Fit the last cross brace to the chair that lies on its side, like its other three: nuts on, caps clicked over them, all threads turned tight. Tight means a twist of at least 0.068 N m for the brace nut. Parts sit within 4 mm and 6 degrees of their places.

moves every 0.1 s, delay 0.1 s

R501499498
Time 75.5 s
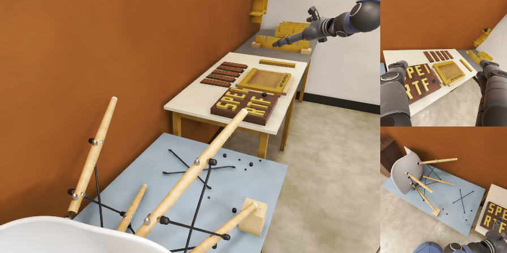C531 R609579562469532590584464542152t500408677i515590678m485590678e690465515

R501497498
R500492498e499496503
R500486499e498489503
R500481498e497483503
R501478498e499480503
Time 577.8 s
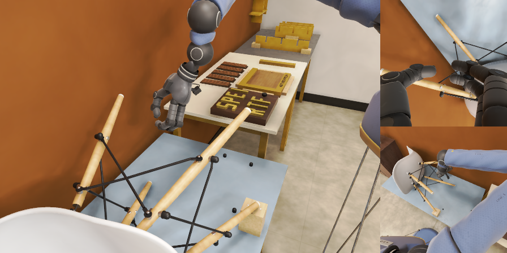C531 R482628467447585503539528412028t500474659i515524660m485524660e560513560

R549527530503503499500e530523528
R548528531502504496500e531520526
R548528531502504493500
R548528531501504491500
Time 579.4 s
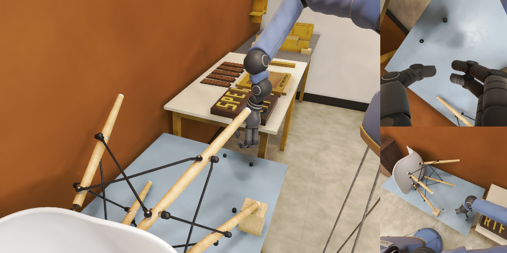C531 R559684519484598511532516407028t500474659i515524660m485524660e624546591

R536540526491501487500
R534540524491501489500
R527537519493500492500
R519533514496500495500
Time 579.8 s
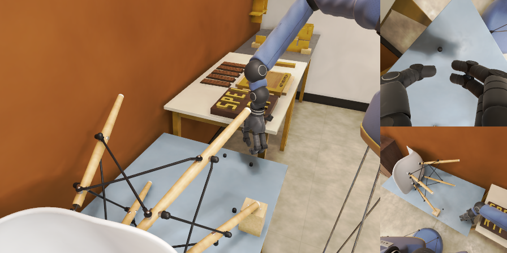C531 R574703530501600499532498405028t500474659i515524660m485524660e633548592

R511526508
R506519503
R504510500
hold
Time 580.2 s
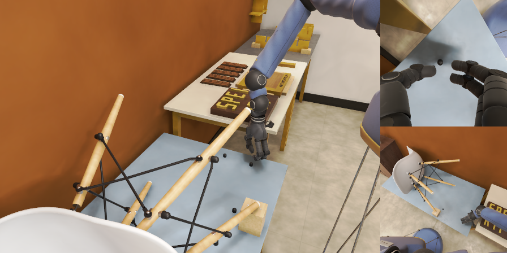C531 R576710532503600498532497405028t500474659i515524660m485524660e628548591

hold
hold
R498505500
R496513501501500501500
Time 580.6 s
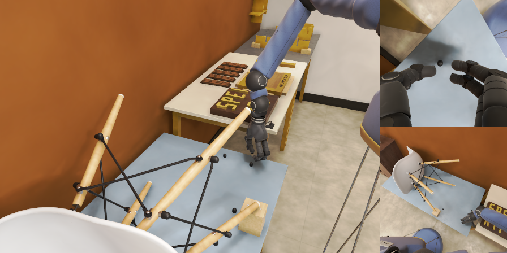C531 R576711532502600498532498405028t500474659i515524660m485524660e627548591

R495522501501500502500
R495525501501500502500
R497523501501500502500
R499517501e488508497
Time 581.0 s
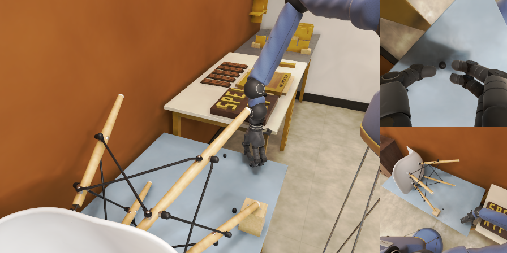C531 R574721532500600500532500405028t500474659i515524660m485524660e616550589

R501508500e497506499
R502502499e500503500
Re499500500
hold
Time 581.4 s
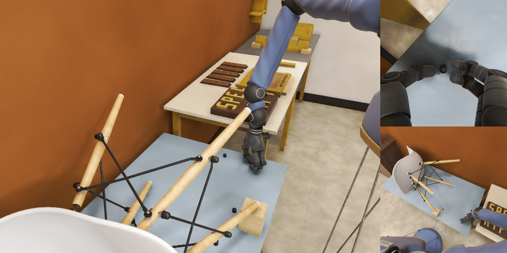C531 R574724532500600500532500405028t500474659i515524660m485524660e615552589

hold
R500500499
R500501499e501503500
R501502499e501504500
R502502500e500503500
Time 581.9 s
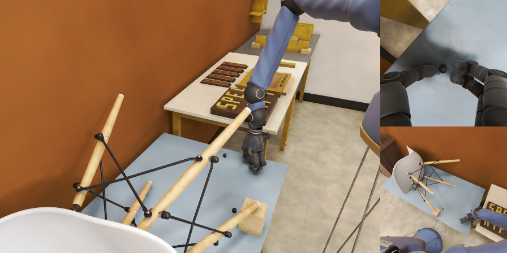C531 R574725532500600500532500405028t500474659i515524660m485524660e615553589

R500501499e499504499
R500501499e502504500
R501499500e497500499
R502498500e496498499
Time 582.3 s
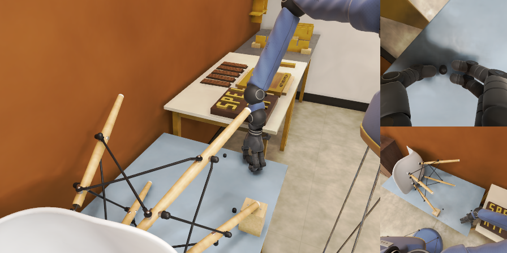C531 R574726532500600500532500405027t500474659i515524660m485524660e615553589

Re497499499
hold
hold
hold
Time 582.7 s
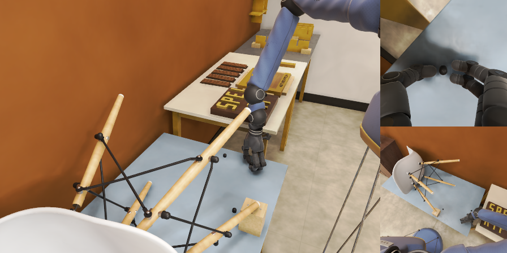C531 R574725533500600500532500405027t500474659i515524660m485524660e615553589

R500499499
Rt500503500i500496500m500496500e500503499
Ri500495500m500495500
Rt500504500i500495500m500495500
Rt500504500i500495500m500495500
Ri500495500m500495500
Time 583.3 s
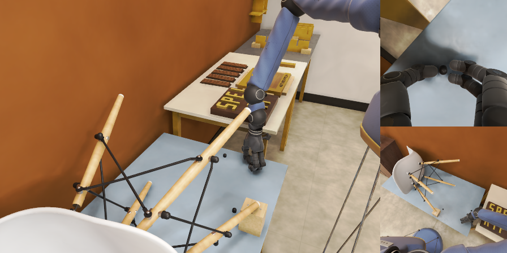C531 R574725533500600500532500405019t500478659i515519660m485519660e615553589

Rt500503500i500495500m500495500
Rt500504500i500495500m500495500
Rt500504500i500495500m500495500
Rt500504500i500495500m500495500
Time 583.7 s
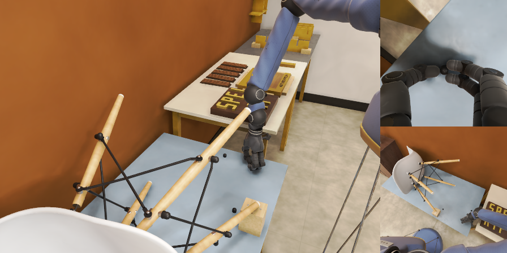C531 R574725533500600500532500405009t500482659i515514660m485513660e615553589

Rt500499500i500500499m500495500
Rt500501499i500499499m500499499
Rt500502498i500498498
Ri500498499
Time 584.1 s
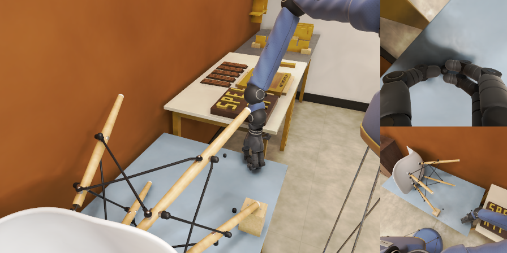C531 R574725532500600500532500405006t500483659i515512660m485510660e615553589

R501494499
R501489499t500502500i500498500m500499500e511499502
R501484499e517499503
R501483500e517498503
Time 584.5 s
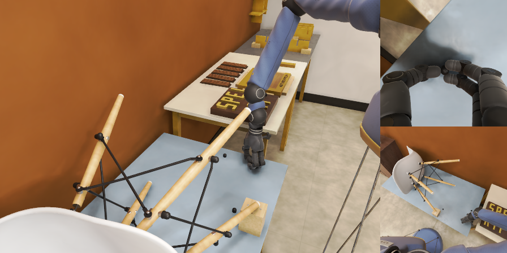C531 R574723532500600500532500405006t500483658i515512660m485511660e620553590

R500488500
hold
hold
R501499499
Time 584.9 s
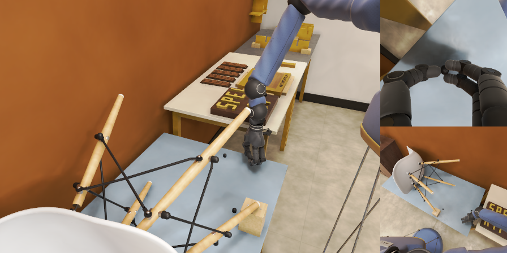C531 R574719533500600500532500405005t500483659i515512660m485511660e622552590

Rt500502499i500497499m500498499
hold
hold
hold
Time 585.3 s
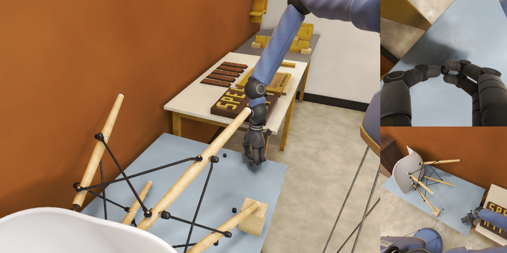C531 R574719532500600500532500405005t500483659i515511660m485510660e622552590

Rt500503499
hold
hold
R500490499
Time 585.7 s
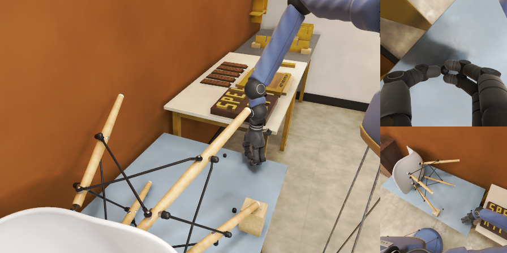C531 R574719533500600500532500405005t500484659i515511660m485510660e622552590

R498480497
R494468492501500501500
R489461486503500502500
R481454480505500505500
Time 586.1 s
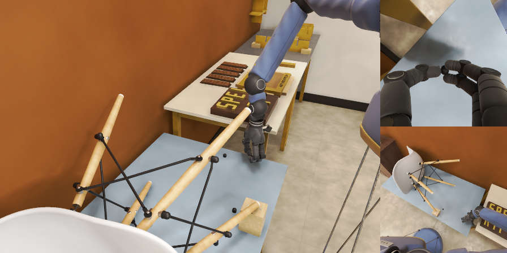C531 R572710531499600501532501405004t500484659i515511660m485510660e627549591

R475452474507500507500
R472452470507500509500
R468453467506500510500
R467455465505500510500
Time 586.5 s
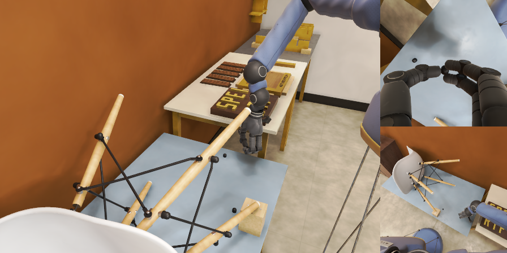C531 R561690520487599509531513406004t500484659i515511660m485510660e623549590

R465457464504500509500
R465459463503500509500
R463459462501500508500e455497488
R463461462499500505500
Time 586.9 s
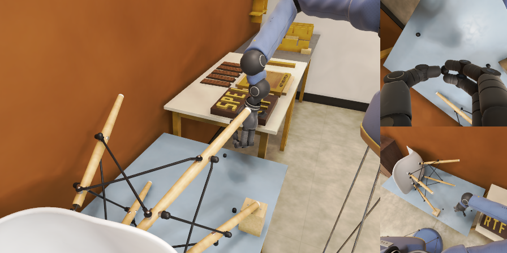C531 R544671504473595513529521407004t500484659i515511660m485510660e606549587

R462461461498500503500
R462464462498500503500
R462464462497500504500
R461465461497499504500e461486481
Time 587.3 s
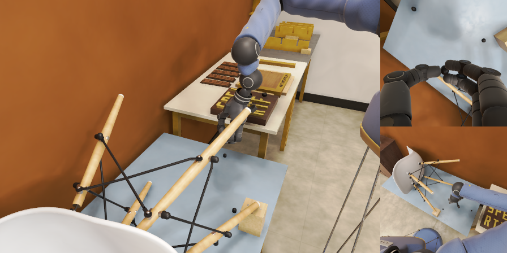C531 R530658491469595510528519406004t500484659i515511660m485510660e585546579

R461466460498499505500
R461467460498500507500
R461468459497500508500
R461470460497499510500
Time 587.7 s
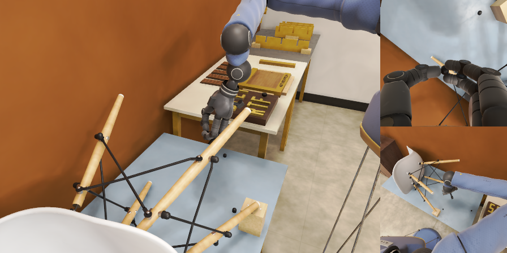C531 R513644474462592506527518405004t500484659i515511660m485510660e567540569

R461471460497499511500e471490479
R460472460496499511500
R459472458496499510500
R460473458496499507500
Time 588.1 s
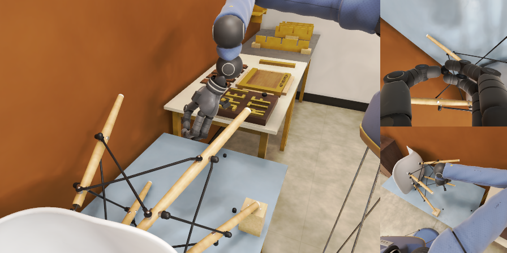C531 R495632458449586502526517405004t500484659i515511660m485510660e553535558

R459475458496499505500e476492477
R458477458495499503500
R458478458496499500500
R457479458497499494500
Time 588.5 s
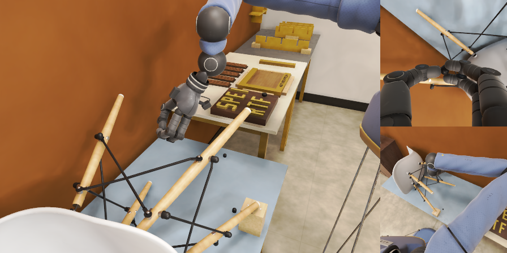C531 R474621438445583496526512404004t500484659i515511660m485510660e541531546

R455480456498499488500e467486457
R455483456499500483500e464484448
R456486457501500480500e462486439
R460490461502500481500e465491437
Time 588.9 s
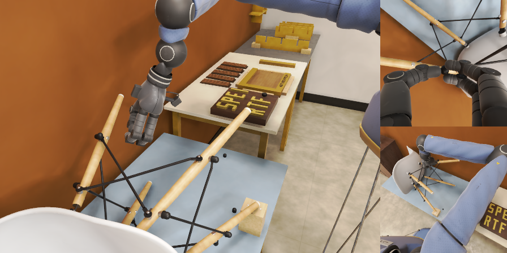C531 R458616422462592494528505404004t500484659i515511660m485510660e525525523

R463493464502500483500e468489433
R467497467503500484500e472488431
R469501468503500486500e475494430
R470507469503500489500e479500431
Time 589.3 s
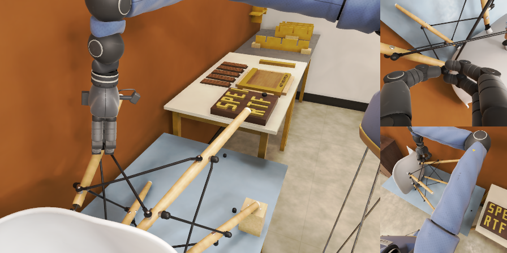C531 R443614408488599497529501404004t500484659i515511660m485510660e513520495

R472511472503500491500e484496432
R477518476502500494500e489492439
R482523482e493494453
R490523490501500500500e497497471
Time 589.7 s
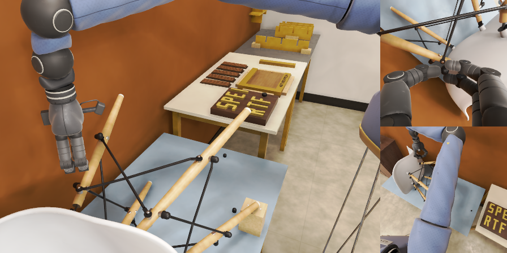C531 R432621397501600500529499404004t500484659i515511660m485510660e508517470

R497517497i500497498m500499500e499497485
R501508500
hold
hold
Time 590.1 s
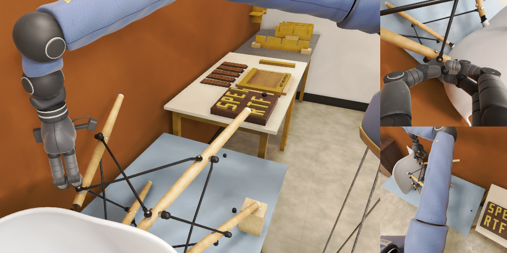C531 R430627395501600500529500404004t500484659i515511660m485510660e508516467

R502507503e500502500
R502516508500501501500e501500504
R503520509499501501500e500505507
R502519506
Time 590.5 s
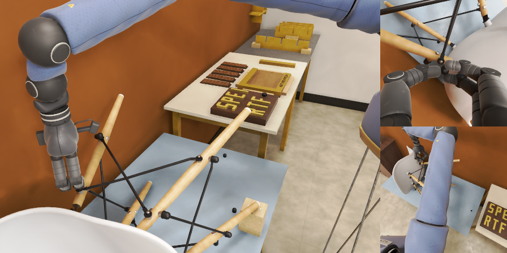C531 R430633398500600500529500404004t500484659i515511660m485510660e508515469

R502513503
hold
hold
hold
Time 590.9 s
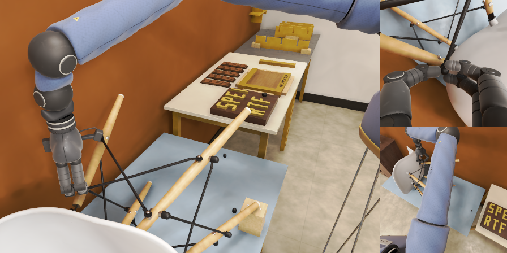C531 R430636399500600499529499404004t500484659i515511660m485510660e508517470

hold
hold
R502500499
R502501499
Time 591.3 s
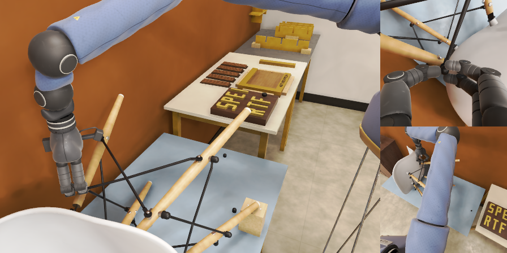C531 R430636399500600499529499404004t500484659i515511660m485510660e508517470

R502501499
R501500499
R501501499
R501501499
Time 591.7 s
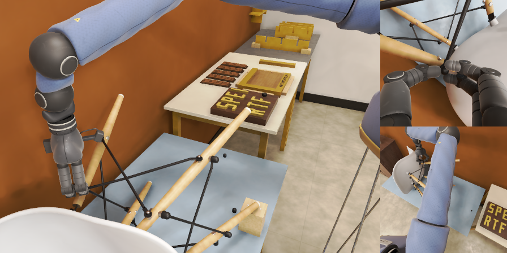C531 R430637399500600499529499404004t500484659i515511660m485510660e508518470

R501501499
R501498499i500498500
hold
hold
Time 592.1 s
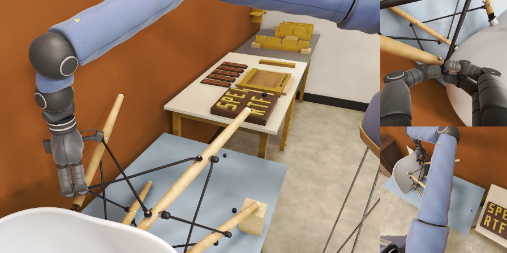C531 R430637399500600499529499404004t500484659i515511660m485510660e508518470

hold
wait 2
R501492499
R501485499501500501500
R501478498
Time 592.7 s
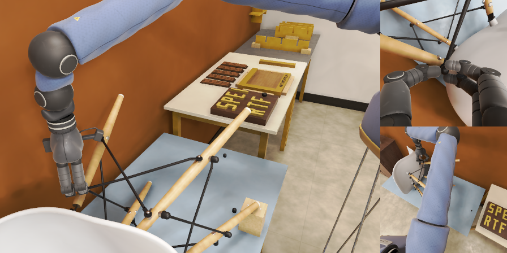C531 R430635399499600500529500404004t500484659i515511660m485510660e508516470

R502476497
R501480493
R500487489
R500494491
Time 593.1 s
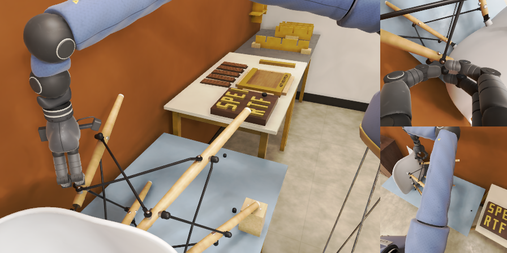C531 R430627396499600500529500404004t500484659i515511660m485510660e509513468

hold
hold
R502498500
hold
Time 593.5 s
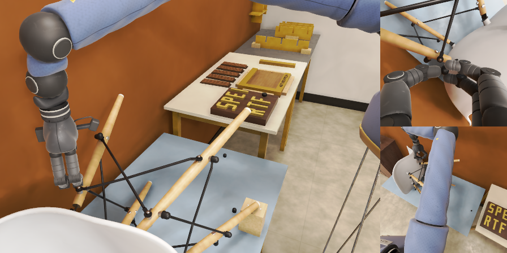C531 R430627396499600500529500404004t500484659i515511660m485510660e509512468

hold
R502507503
R502516507
R502522508500499499500
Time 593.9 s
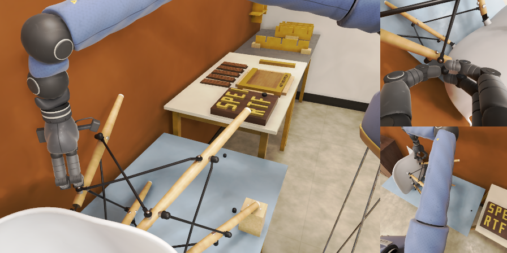C531 R430630397499600500529501404004t500484659i515511660m485510660e508514469

R501520505
R501513502
hold
hold
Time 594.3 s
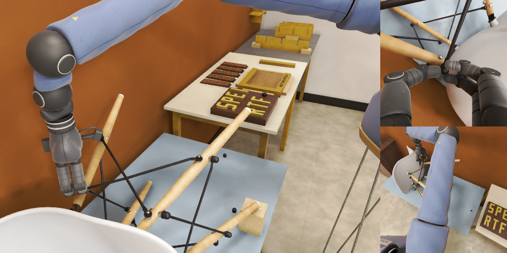C531 R430636399500600500530500404004t500484659i515511660m485510660e508518470

hold
hold
R501500499
hold
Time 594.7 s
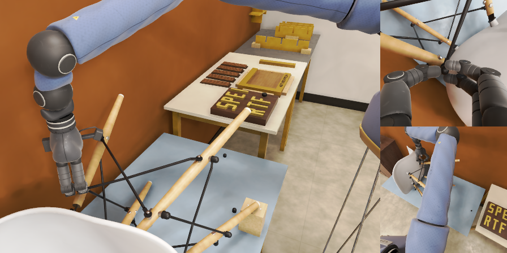C531 R430636399500600500530500404004t500484659i515511660m485510660e508518470

R502501499500501500500
R502501499
R502501499
R501501499
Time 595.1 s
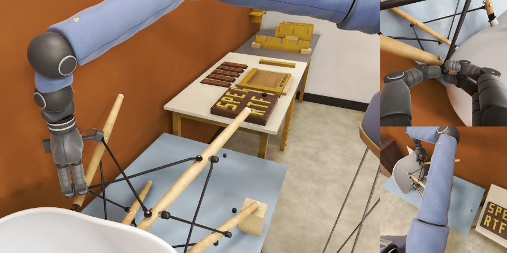C531 R430637399500600500529500404004t500484659i515511660m485510660e508519470

R501501499
R501502499e499502494
R501498499t500502498e499503496
Ri500499500
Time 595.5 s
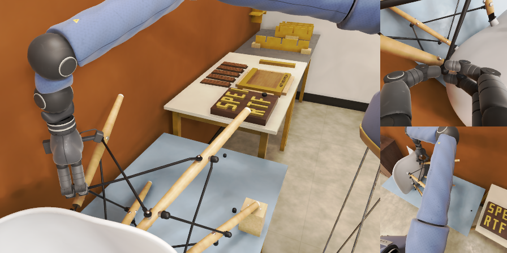C531 R430637399500600500529500404004t500484659i515511660m485510660e508518469

hold
Ri500498499
hold
hold
R501492499t500502499
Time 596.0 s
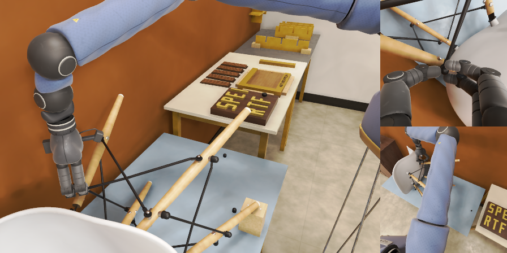C531 R430637399500600500529500404004t500484658i515511660m485510660e508519470

R501484499
R502477499
R502476497
R501480492
